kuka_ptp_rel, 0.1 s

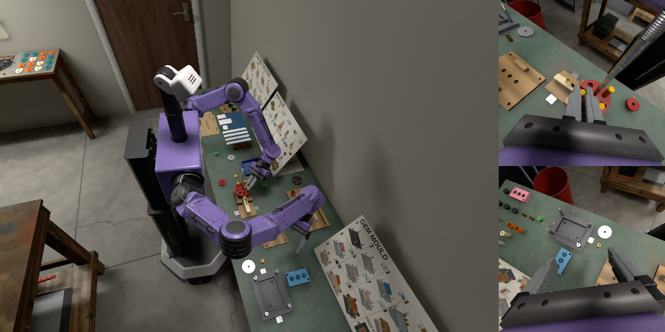R joints 131 55 43 98 -23 -141 41, 432 -408 205, -40 -39 -83, -70 72 0, 94. L joints 129 -10 28 98 54 -70 61, 334 -69 108, -60 -48 -64, -62 78 0, 10. Torso joints 730. Base. Camera 183 -778 1171, 13 62 -78, 99 -16 4

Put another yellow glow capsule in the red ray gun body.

L: PTP_REL {A1 -0.16, A2 -0.04, A3 -0.03, A4 -0.09, A5 -0.01, A6 0.02, A7 -0.06}
L: GRIP(20.1)
